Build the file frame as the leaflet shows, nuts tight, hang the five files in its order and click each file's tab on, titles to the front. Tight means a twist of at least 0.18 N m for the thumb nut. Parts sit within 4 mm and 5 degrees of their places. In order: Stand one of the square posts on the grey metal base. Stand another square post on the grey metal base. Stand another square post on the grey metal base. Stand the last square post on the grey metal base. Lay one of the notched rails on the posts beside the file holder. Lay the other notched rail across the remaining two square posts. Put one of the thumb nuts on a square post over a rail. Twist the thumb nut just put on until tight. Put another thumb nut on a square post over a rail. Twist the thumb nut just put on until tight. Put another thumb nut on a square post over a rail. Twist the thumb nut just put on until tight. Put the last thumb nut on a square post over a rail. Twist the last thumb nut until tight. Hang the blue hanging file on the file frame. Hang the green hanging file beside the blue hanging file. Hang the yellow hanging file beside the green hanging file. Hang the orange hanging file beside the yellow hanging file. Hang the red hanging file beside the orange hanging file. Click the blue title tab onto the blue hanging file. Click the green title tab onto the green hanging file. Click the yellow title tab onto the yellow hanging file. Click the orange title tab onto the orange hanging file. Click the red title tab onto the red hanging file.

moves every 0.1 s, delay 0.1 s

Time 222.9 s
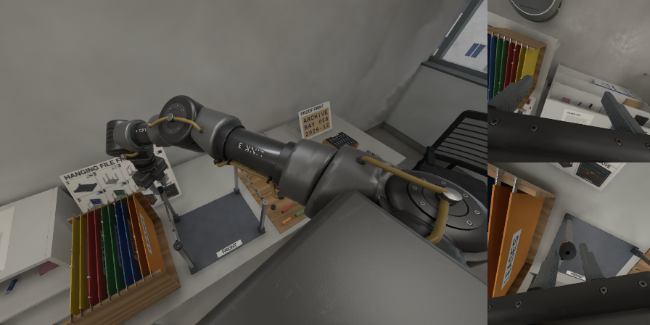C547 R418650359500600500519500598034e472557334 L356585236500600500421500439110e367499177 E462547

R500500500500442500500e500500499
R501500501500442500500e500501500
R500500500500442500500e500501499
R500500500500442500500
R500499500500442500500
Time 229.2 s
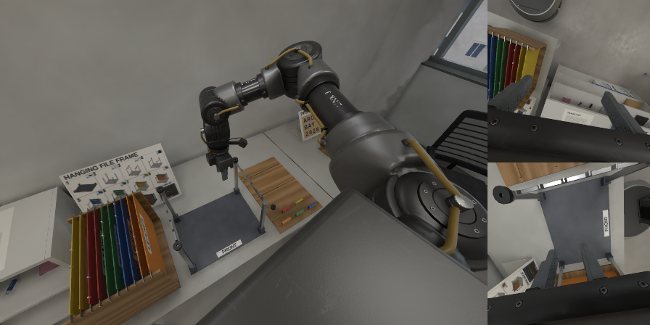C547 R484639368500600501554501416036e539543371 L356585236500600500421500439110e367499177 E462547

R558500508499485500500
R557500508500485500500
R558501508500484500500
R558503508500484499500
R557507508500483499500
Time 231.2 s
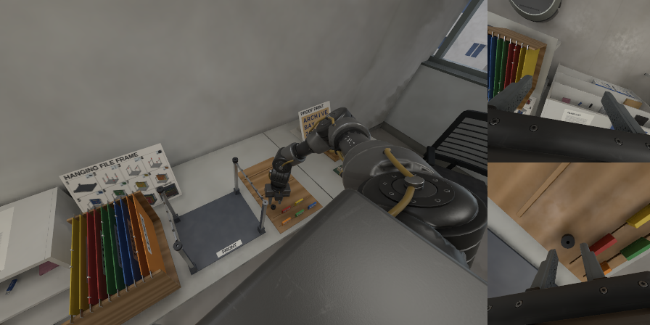C547 R538708376500600499600500505036e568584363 L356585236500600500421500439110e367499177 E462547

R499506500
hold
R500500500
hold
R500504500
R500510500500502500500
R499514500
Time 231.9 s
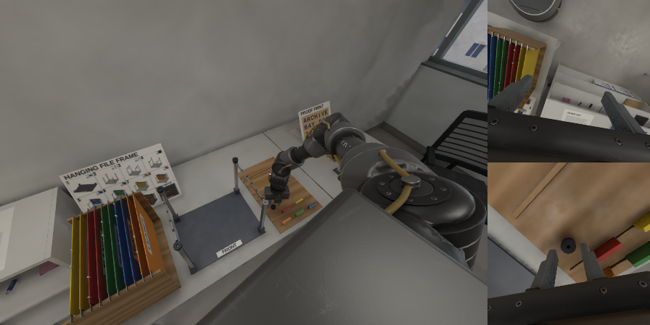C547 R537710376500600500600500504036e566587362 L356585236500600500421500439110e367499177 E462547

R500512500
R500508500
hold
R500501500
hold
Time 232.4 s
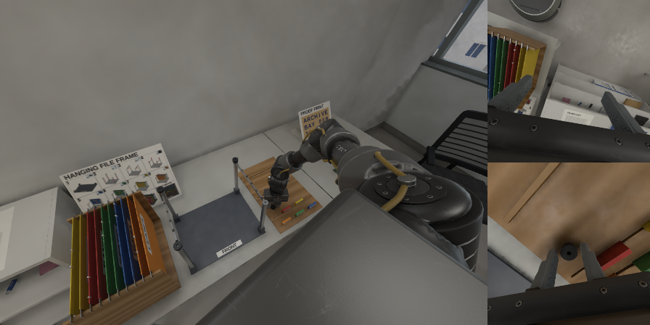C547 R537714376500600500600500503036e564590361 L356585236500600500421500439110e367499177 E462547

R500500500500500500464
R500500500
hold
hold
hold
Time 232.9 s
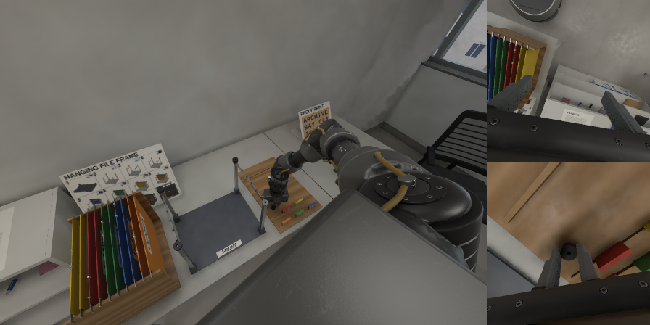C547 R537714376500600500600500503025e564590361 L356585236500600500421500439110e367499177 E462547

hold
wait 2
R500486500
R500470500500497500500
R500454501500489501500
R500446500500479500500
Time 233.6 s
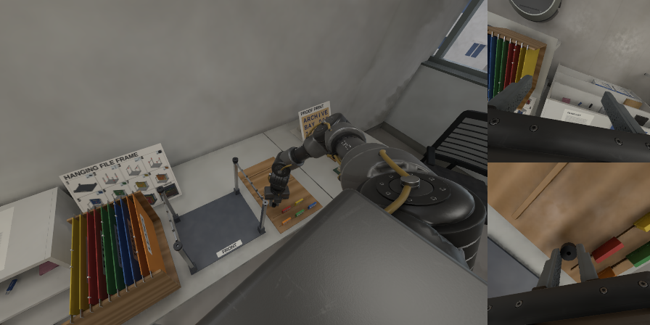C547 R537704376500600500600500509025e570582363 L356585236500600500421500439110e367499177 E462547

R500445499500468500500
R500449499499460500500e519466503
R500453500499456500500
R500453500499454500500
R500453500500455500500
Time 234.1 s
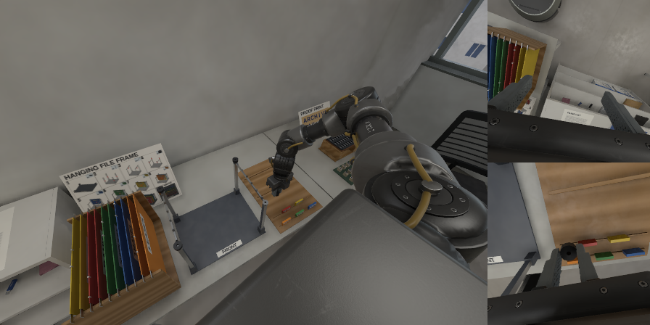C547 R537678376499600500572501569025e580564364 L356585236500600500421500439110e367499177 E462547

R500454500500456499500e515477497
R500453500500455499500
R500454500499455499500
R498456498499455500500
R497459495499455500500
